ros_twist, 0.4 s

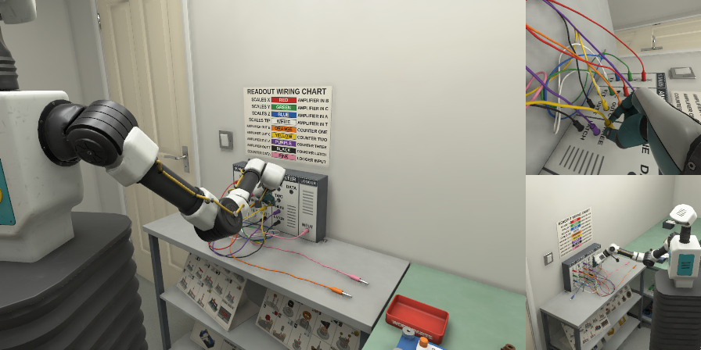R 626 -423 147, 57 -34 -75, 51 86 0, 2, tips 15 35 125, 16 59 125, 7 45 63, -10 42 57, -22 41 51. Base. Camera -531 -563 595, 95 14 -28, 14 -99 -2

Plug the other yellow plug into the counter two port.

twist: {linear: {x: 0.019, y: -0.009, z: -0.001}, angular: {x: 0.00, y: 0.01, z: -0.02}}
gripper: {position: 0.000}
thumb: {thumb_x: 0.000, thumb_y: 0.000, thumb_z: 0.000}
index: {index_x: 0.000, index_y: 0.000, index_z: 0.000}
middle: {middle_x: 0.000, middle_y: 0.000, middle_z: 0.000}
ring: {ring_x: 0.000, ring_y: 0.000, ring_z: 0.000}
little: {little_x: 0.000, little_y: 0.000, little_z: 0.000}
cmd_vel: {linear: {x: 0.000, y: 0.000}, angular: {z: 0.000}}
